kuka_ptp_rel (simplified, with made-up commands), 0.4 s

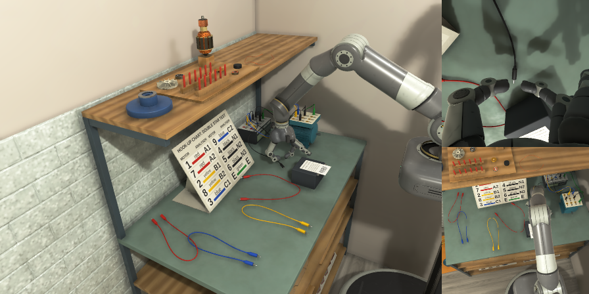R joints 0 54 -13 87 -1 49 101, 658 -105 47, -3 -4 -100, -66 -75 5, 21, tips 0 -23 158, 30 125 157, 0 20 160, -30 123 158. Torso joints 849. Base. Camera 160 1200 910, 47 -73 -49, -86 -51 -6

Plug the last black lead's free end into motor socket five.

PTP_REL {A1 0.52, A2 4.21, A3 -0.10, A4 -2.32, A5 2.18, A6 -2.23, A7 2.06}
GRIP(20.7)
